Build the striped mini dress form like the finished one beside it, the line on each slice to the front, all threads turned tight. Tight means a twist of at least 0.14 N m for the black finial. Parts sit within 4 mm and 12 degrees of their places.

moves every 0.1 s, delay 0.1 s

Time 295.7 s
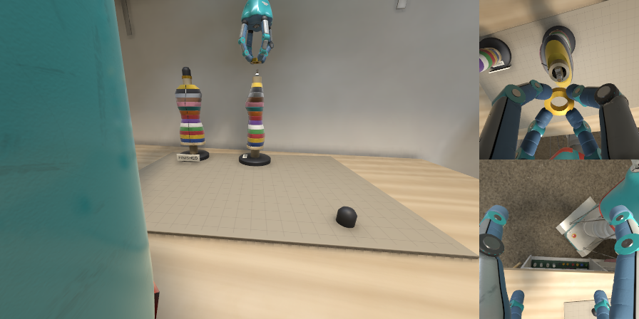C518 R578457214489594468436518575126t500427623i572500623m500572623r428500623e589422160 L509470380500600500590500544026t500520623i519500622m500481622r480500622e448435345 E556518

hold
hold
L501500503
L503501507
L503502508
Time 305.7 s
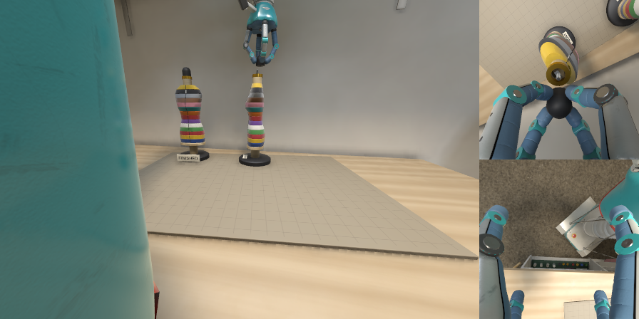C518 R578458214489594468436518575126t500427623i572500623m500572623r428500623e589422160 L513469387500600500401500489022t500518622i518500622m500483622r482500622e458430342 E556518

L496500494
L494501493499500500500
L494501493
L495501495t500492496
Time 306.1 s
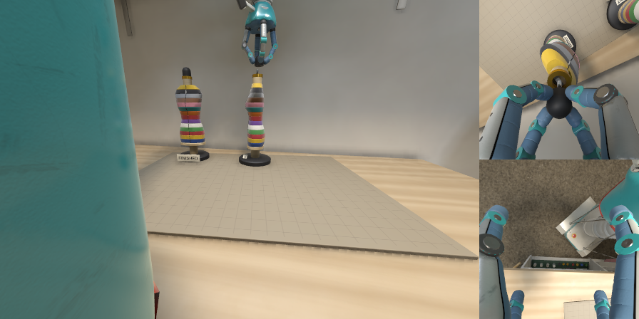C518 R578458214489594468436518575126t500427623i572500623m500572623r428500623e590422160 L512470385500600499401500489022t500518622i518500622m500483622r482500622e456429342 E556518

L496501497
L498502498
L499504499
L499505499
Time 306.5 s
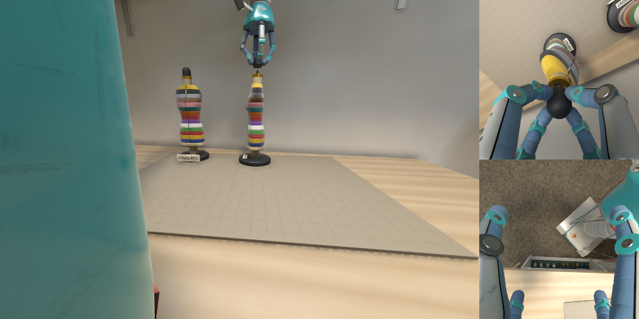C518 R578458214489594468436518575126t500427623i572500623m500572623r428500623e589422160 L510472384500600499401500490022t500518622i518500622m500482622r482500622e453430342 E556518

L499505499
L499504499
L499503500e499506504
L500502500
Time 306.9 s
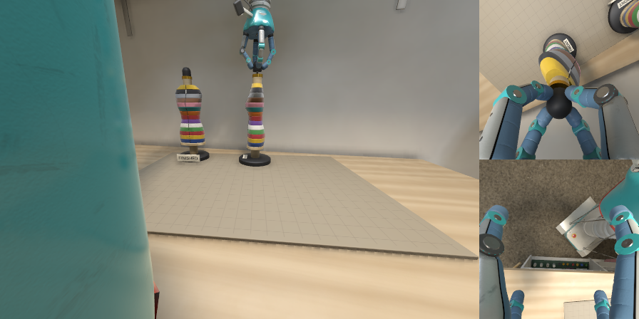C518 R578458214489594468436518575126t500427623i572500623m500572623r428500623e589422160 L510474384500600499401500489022t500518622i518500622m500482622r482500622e452430342 E556518

hold
hold
hold
hold
L499498499500522500500
